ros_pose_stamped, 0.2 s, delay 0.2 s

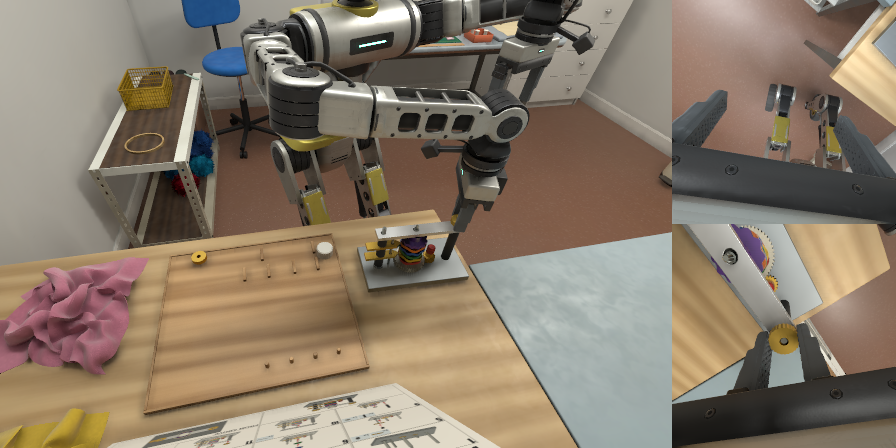R 486 -53 129, 0 0 -100, -74 67 0, 27. L 362 178 256, 0 0 -100, 0 -100 0, 110. Base. Camera 741 -510 571, -59 40 -71, 54 84 2
right_pose: {position: {x: 0.4858, y: -0.0532, z: 0.1290}, orientation: {x: 0.404, y: -0.915, z: -0.002, w: 0.001}}
right_gripper: {position: 0.0270}
left_pose: {position: {x: 0.3624, y: 0.1777, z: 0.2557}, orientation: {x: 1.000, y: 0.001, z: 0.000, w: 0.000}}
left_gripper: {position: 0.1100}
base: {forward: 0.0000, left: 0.0000, turn_left: 0.000}

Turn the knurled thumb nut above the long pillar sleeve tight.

right_pose: {position: {x: 0.4857, y: -0.0532, z: 0.1290}, orientation: {x: 0.043, y: -0.999, z: -0.002, w: 0.000}}
right_gripper: {position: 0.0000}
left_pose: {position: {x: 0.3624, y: 0.1777, z: 0.2556}, orientation: {x: 1.000, y: 0.001, z: 0.000, w: 0.000}}
